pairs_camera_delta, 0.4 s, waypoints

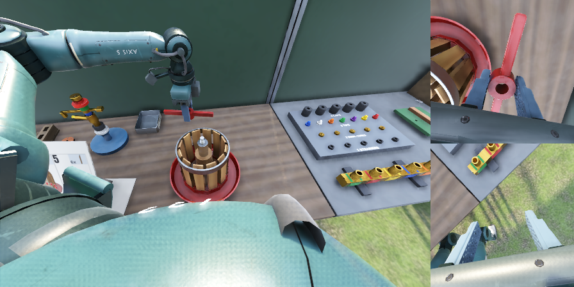R 478 92 214, 10 42 90, 93 29 -24, 66. L -92 -102 535, -1 63 78, 8 -78 63, 36. Base. Head 22 50. Camera 536, 0 -64 -77

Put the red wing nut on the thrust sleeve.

R: position x=+0 y=+0 z=+0 | L: position x=+21 y=+36 z=-104 rotation rx=+0.0 ry=+0.3 rz=-0.3 grip=-35 | base forward=+0 left=+0 turn_left=+0.0 | head pan=-0.1 tilt=-0.1
